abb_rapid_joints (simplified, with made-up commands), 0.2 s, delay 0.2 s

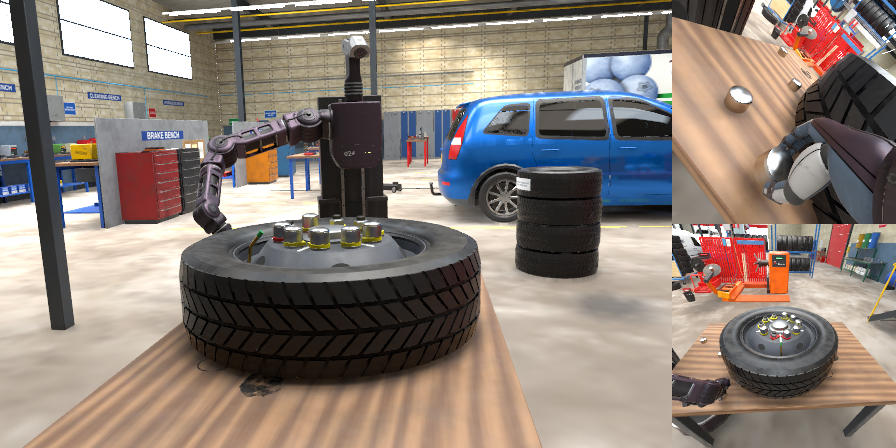R joints 44 75 -86 73 136 -57 -118, 331 -396 54, 0 -1 -100, 5 100 -1, 38, tips 13 13 104, 20 65 105, 5 63 105, -8 33 50, -18 34 45. Torso joints 694. Base. Camera 1972 -243 463, -98 8 -17, 9 100 -3
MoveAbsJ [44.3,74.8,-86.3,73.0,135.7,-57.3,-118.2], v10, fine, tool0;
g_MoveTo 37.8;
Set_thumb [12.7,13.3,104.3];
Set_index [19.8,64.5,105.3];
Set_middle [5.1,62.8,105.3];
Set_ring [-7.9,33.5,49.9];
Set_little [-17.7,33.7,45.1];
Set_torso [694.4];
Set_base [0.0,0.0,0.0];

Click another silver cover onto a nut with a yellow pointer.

MoveAbsJ [50.2,84.9,-82.0,87.2,131.0,-60.2,-104.5], v300, fine, tool0;
g_MoveTo 23.0;
Set_thumb [13.6,25.5,102.2];
Set_index [18.8,58.6,104.4];
Set_middle [5.0,56.7,104.0];
Set_ring [-8.0,34.0,48.2];
Set_little [-17.8,34.6,43.2];
